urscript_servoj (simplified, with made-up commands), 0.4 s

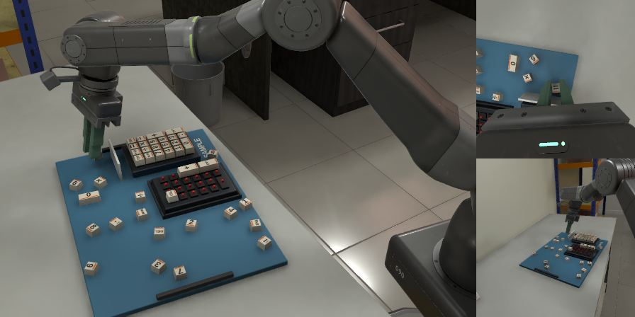R joints 34 59 39 12 73 -52, 652 -425 49, 25 7 -97, 27 -96 0, 15. Torso joints 329. Base. Camera 697 492 685, -28 -75 -60, -94 35 -1
servoj([0.5948, 1.0225, 0.6769, 0.2077, 1.2781, -0.9146])
rq_move(219)
set_torso([0.329])
set_base([0.000, 0.000, 0.0000])

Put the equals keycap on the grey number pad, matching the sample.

servoj([0.5542, 0.8271, 0.9392, 0.1894, 1.1830, -0.7870])
rq_move(228)
